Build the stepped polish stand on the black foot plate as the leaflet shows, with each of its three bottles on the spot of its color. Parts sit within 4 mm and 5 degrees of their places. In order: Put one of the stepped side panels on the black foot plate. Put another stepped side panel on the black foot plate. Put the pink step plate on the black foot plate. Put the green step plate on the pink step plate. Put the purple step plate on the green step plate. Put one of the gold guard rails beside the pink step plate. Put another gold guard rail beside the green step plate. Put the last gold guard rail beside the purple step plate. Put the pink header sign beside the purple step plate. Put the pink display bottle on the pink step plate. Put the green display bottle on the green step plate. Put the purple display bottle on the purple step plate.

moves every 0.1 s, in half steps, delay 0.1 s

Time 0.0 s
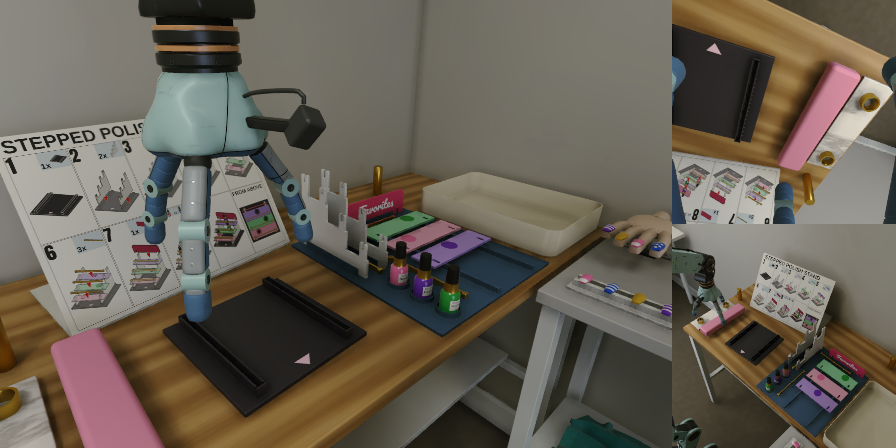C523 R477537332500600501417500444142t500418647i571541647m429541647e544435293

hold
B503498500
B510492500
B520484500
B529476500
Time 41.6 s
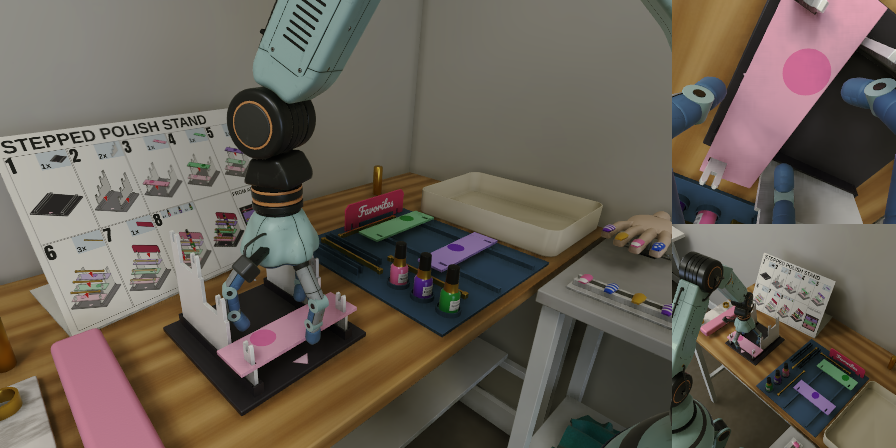C523 R485576364501600499429502571091t500446647i546527646m453527646e532447341

R511404523
R517406542
R525418560
R533438579500502500500
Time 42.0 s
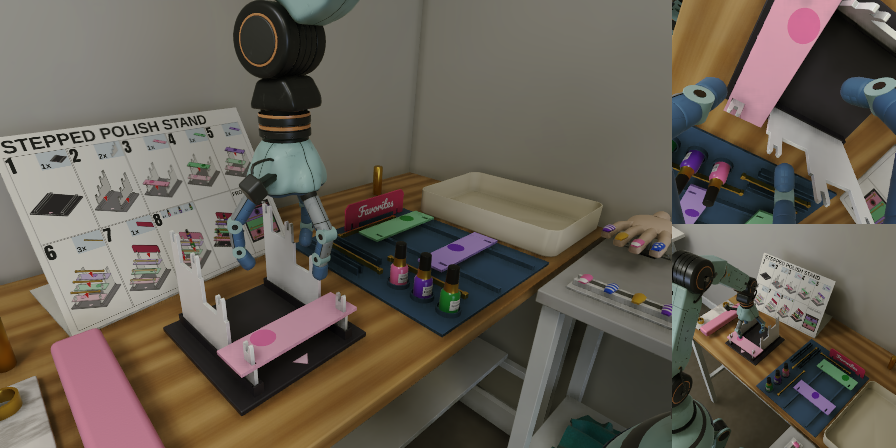C523 R487558369501600499429501570091t500446647i546527646m454527646e543438336

R538462590
R541484596500502500500
R543498602
R543510602502502500500
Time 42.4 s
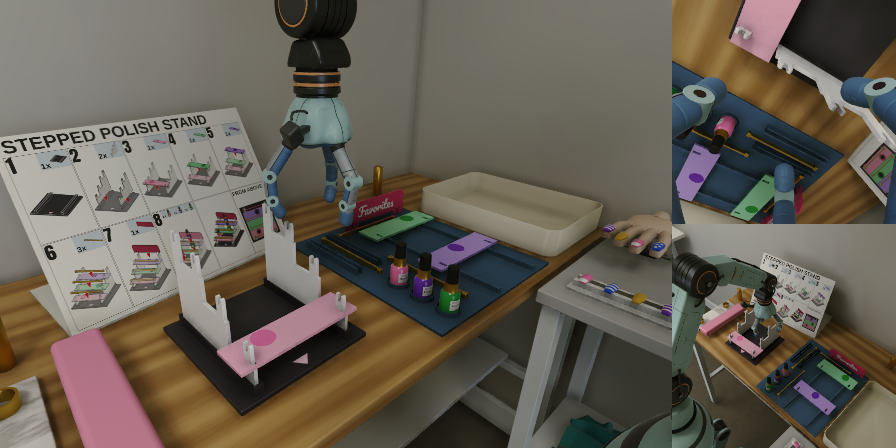C523 R496548390500600499430501571091t500446647i546527646m454527646e548437340

R543518600
R543526598502502500500
R543532596
R541534596502502500500
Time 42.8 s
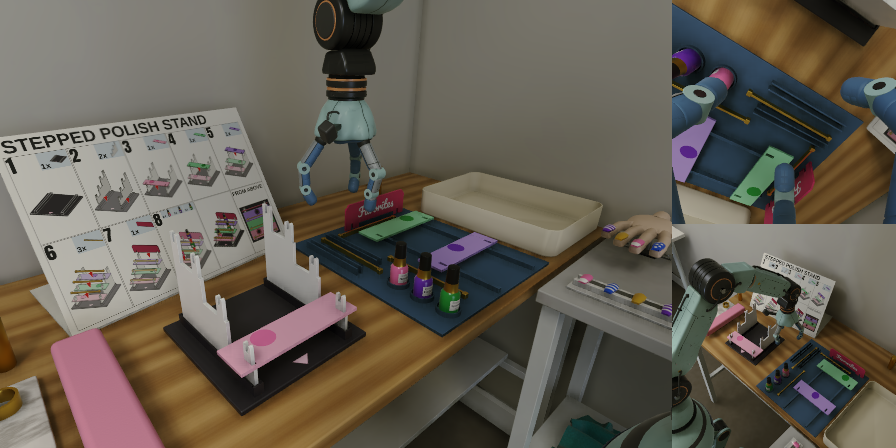C523 R506552412500600499431501572091t500446647i546527646m454527646e548443351

R541534596
R541534594502502500500
R543536596502502500500
R541540596502502500500
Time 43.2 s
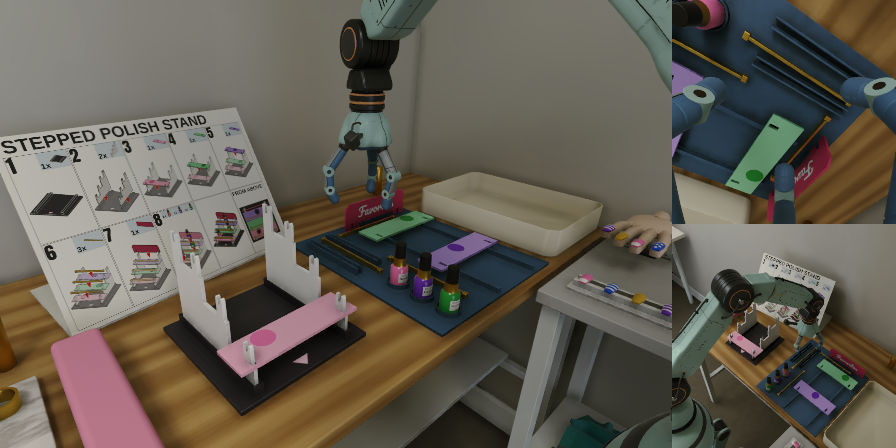C523 R515560433500600499432501573091t500447647i546527646m454527646e548453364

R538540592502502500500
R538542586
R535544579502502500500
R524540558
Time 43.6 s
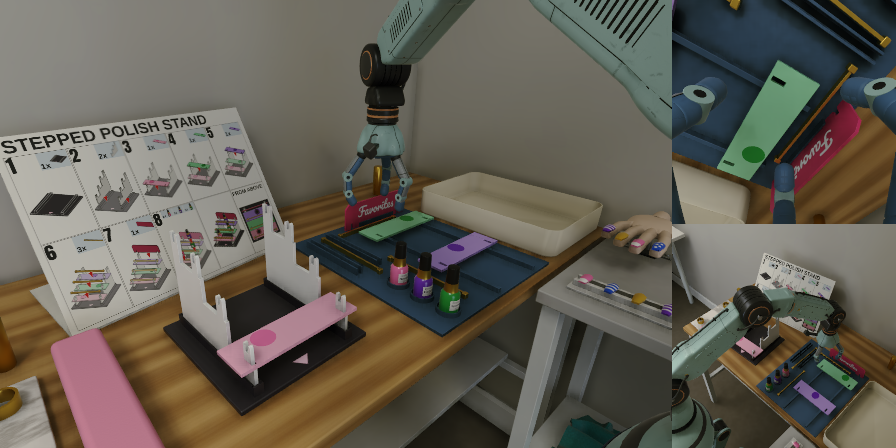C523 R523567450501600499433501574091t500447647i546527646m454527646e550467378

R514532533
R506518513
R500508504
hold
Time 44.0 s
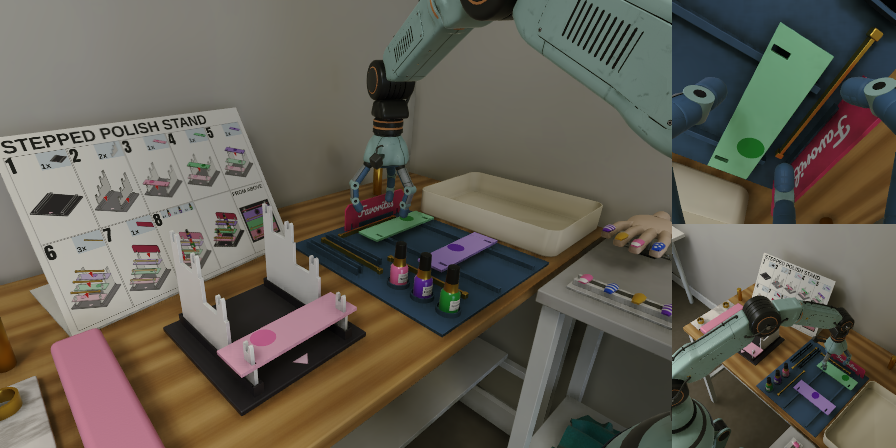C523 R527574459501600499433501574091t500447647i546527646m454527646e551477384

R500500500
hold
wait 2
Rt500494500i485491501m515491501
hold
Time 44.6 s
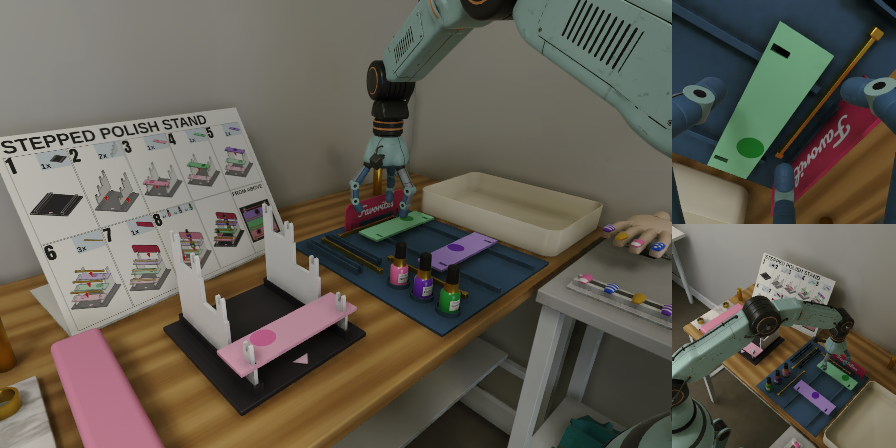C523 R527574459501600500433501574090t500446647i546526646m454527646e551477384

Ri485491500m515491500
Ri489494499m511494499
hold
Ri496498500
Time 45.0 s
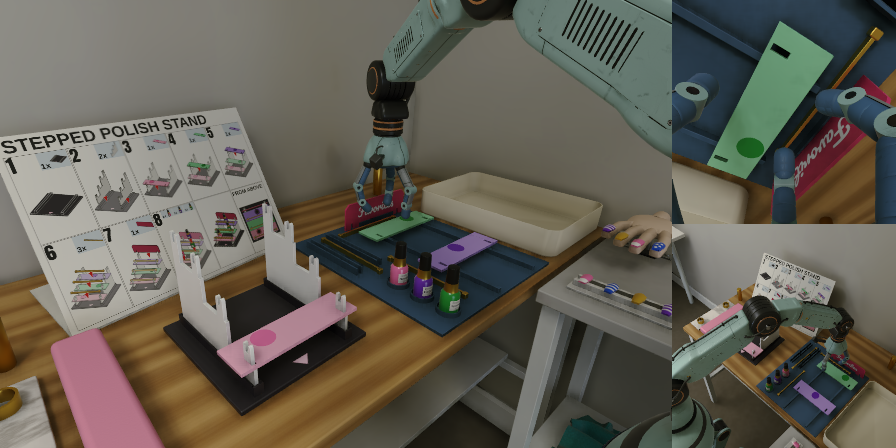C523 R527574459501600500433501574070t500441647i530517647m470518647e551477384

hold
hold
hold
R512516521t500499500
R522534540502500502500
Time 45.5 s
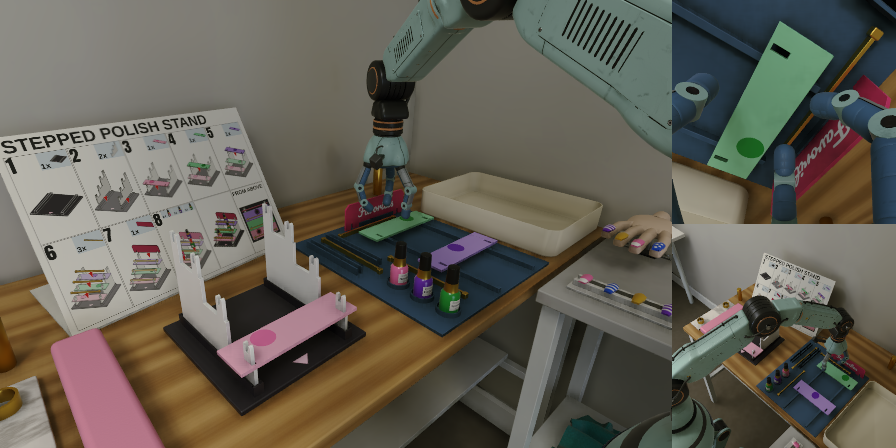C523 R527574459501600500433501574064t500441647i526515647m474516646e551477384

R525548542
R520548532
R510542517
R503530506
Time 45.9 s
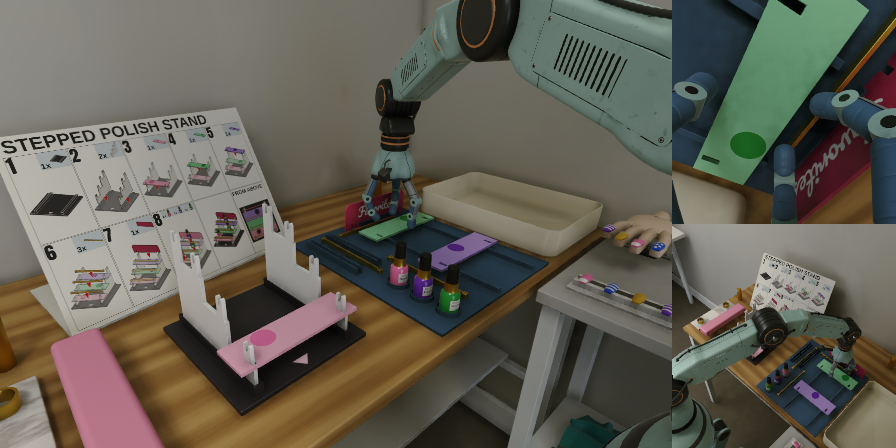C523 R532584467500600500433500574064t500440647i526515647m474516646e553488389

R500516500
hold
hold
R500500500
Rt500510500
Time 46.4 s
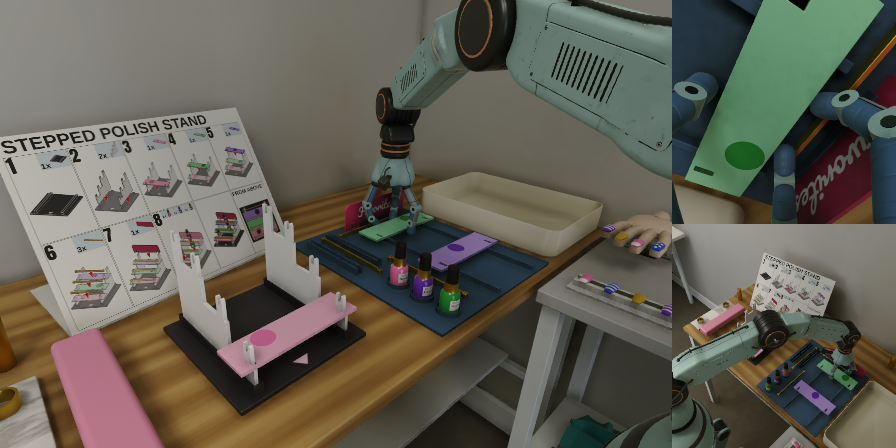C523 R532587468500600501433499574064t500440647i526515647m474516646e553491390

hold
Rt500510500
Rt500510499
Rt500510499m500498500
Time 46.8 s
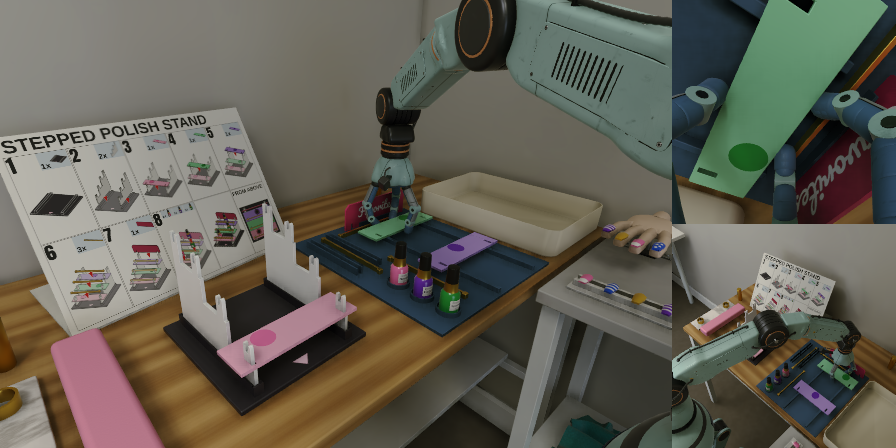C523 R532587468500600501433499574059t500448647i526516647m474516646e553491390

Rt500511499i500498499m499497501
Rt500511499i500495499m499495501
Ri499494499m501494500
Rm502493499
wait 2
R500488500
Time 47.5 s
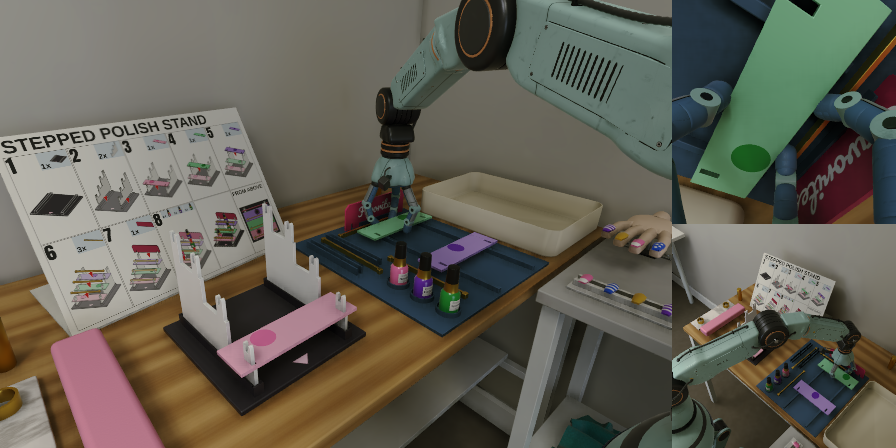C523 R532587468500600501433499574058t500451646i526517647m474517647e553491390

R498472498
R490458483
R480450464
R466446443
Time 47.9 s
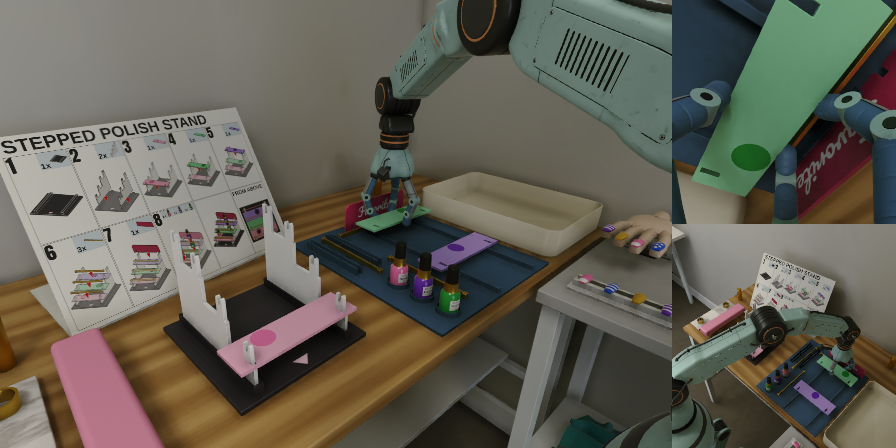C523 R530581465500600501433499574058t500451646i526517647m474517647e553486388

R456448426
R451452417498498498500
R450454415
R448454415498498500500
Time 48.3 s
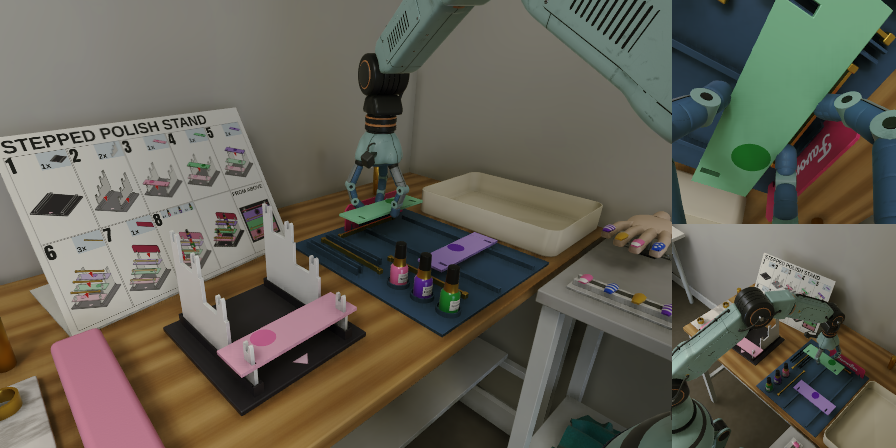C523 R520570449500600501433500574058t500451646i526517647m474517647e549469379

R448454415
R448454415
R450456415498498500500
R448456415
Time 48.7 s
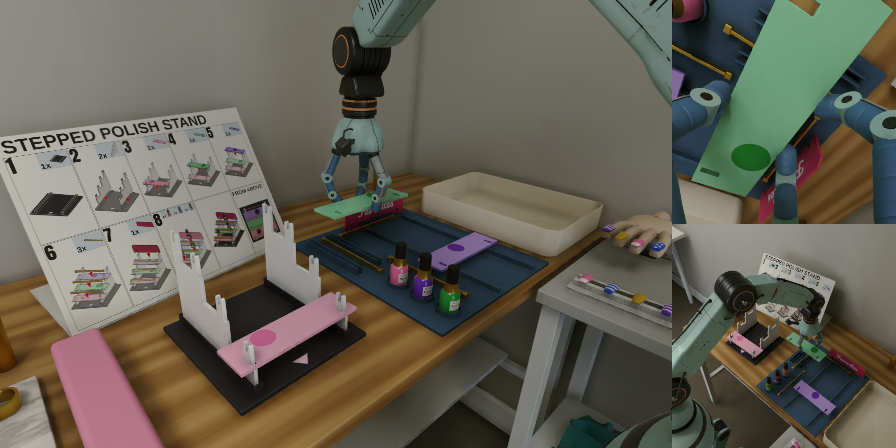C523 R511561433500600501432499573058t500451646i526517647m474517647e546456366

R448456415
R448458413
R448462413500498500500
R448466413
